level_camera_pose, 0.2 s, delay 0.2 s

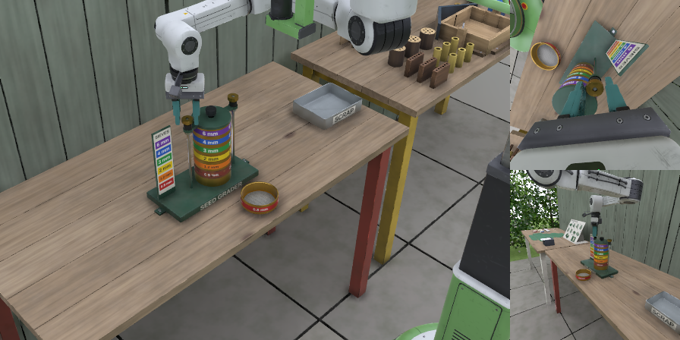R -163 944 1424, 0 100 0, -100 0 -2, 38. Base. Camera 1201, 1 62 79, 100 -1 0
R459736606500600500400500498038 B500500500

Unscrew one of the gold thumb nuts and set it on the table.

R459736606500600500436500577038
